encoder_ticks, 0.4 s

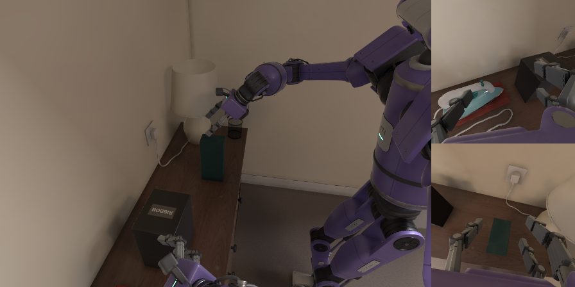R joints 61 54 -46 117 -142 85 65, 610 -127 288, 64 1 -77, 1 -100 0, 89. L joints 19 62 8 86 -91 51 -20, 628 468 280, 77 -34 -54, -28 -94 20, 128. Torso joints 535. Camera 441 690 832, 15 -78 -61, -98 -18 -1
2742,2660,1524,3377,433,3020,2790,89,2260,2755,2135,3026,1012,2626,1819,128,535

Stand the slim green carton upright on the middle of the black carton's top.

2717,2649,1507,3365,400,2996,2794,89,2260,2755,2134,3026,1011,2626,1820,128,535
